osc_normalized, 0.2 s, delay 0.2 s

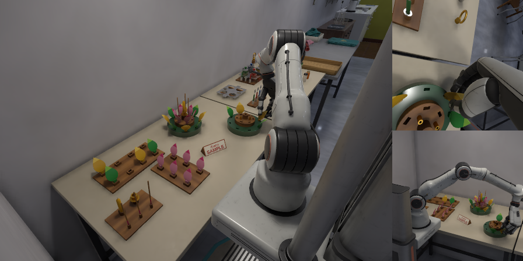R 357 -534 79, -4 58 -81, -52 -71 -48, 16, tips 21 48 177, 34 84 178, 9 84 178, -14 57 93, -31 56 83. Base. Camera -41 508 698, 53 -62 -57, -76 -65 -1

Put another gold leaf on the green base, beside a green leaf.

[-0.055, -0.053, 0.131, 0.000, 0.000, 0.006, 0.77, 0.000, 0.000, 0.000, 0.000, 0.000, 0.000, 0.000, 0.000, 0.000, 0.000, 0.000, 0.000, 0.000, 0.000, 0.000, 0.000, 0.000, 0.000]
